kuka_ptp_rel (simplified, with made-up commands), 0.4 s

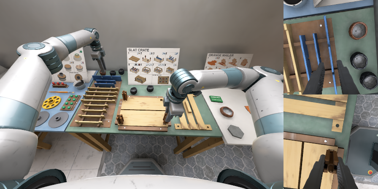R joints 82 38 -83 142 -92 96 15, 386 -142 106, 0 0 -100, -100 3 0, 27. L joints 94 24 -101 42 -81 87 -74, 810 316 123, 0 0 -100, 100 -3 0, 30. Torso joints 686. Base. Head 0 49. Camera 135 0 584, 66 0 -75, 0 -100 0

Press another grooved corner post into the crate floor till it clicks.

R: PTP_REL {A1 -0.75, A2 0.04, A3 -0.48, A4 -0.06, A5 -1.12, A6 -0.14, A7 -0.17}
R: GRIP(0.0)
